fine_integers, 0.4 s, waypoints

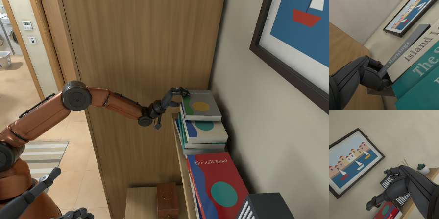R 436 -195 295, 75 63 17, 62 -77 12, 81, tips 13 -10 103, 18 89 104, 3 90 105, -11 90 102. L 714 329 115, 99 -10 6, 6 -1 -100, 16, tips 13 -22 104, 17 -50 105, 3 -50 105, -11 -50 103. Camera 551 -362 558, 8 81 -59, 100 -8 4
43559,-19451,29496,-16313,-7131,-20350,8060,1251,-1033,10330,1776,8897,10428,329,8961,10529,-1056,8988,10218,71418,32909,11480,-11175,12331,-13140,1600,1319,-2162,10391,1705,-5026,10487,295,-5018,10510,-1057,-4975,10256

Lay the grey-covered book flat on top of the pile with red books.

43595,-19465,29483,-16315,-7130,-20349,8060,1251,-1032,10330,1776,8896,10428,329,8961,10529,-1056,8988,10219,71406,32400,13532,-11193,12329,-13154,146,1502,-4690,9422,1681,-3369,9852,405,-4169,10149,-1006,-4483,10073
